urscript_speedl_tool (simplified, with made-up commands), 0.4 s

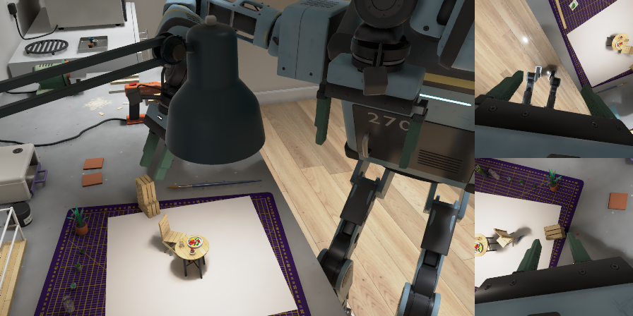R -176 485 709, -38 88 -29, -60 0 80, 50. L 175 312 507, 0 100 0, -85 0 52, 110. Camera 593, 0 55 84, 100 1 0

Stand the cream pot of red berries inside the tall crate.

right: speedl(in_tool([0.009, 0.000, -0.018, 0.00, 0.00, 0.00]), a=5)
right: rq_move(139)
left: speedl(in_tool([0.000, 0.000, -0.020, 0.00, 0.00, 0.00]), a=5)
left: rq_move(0)
